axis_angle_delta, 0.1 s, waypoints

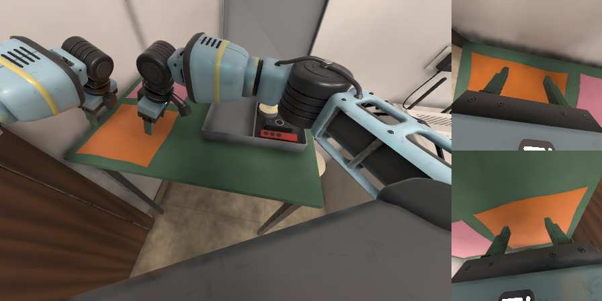R 627 101 59, 20 37 -91, -88 48 -1, 71. L 719 274 55, 23 42 -88, 88 -47 1, 72. Base. Camera 216 -19 413, 56 -15 -81, -27 -96 0

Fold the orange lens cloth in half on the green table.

right position: -0.2 -0.1 -1.0; rotation: -0.92 -0.30 -0.25 0.3
left position: -0.2 0.1 -1.0; rotation: -0.42 -0.82 0.38 0.2
base: 0.0 0.0 0.0
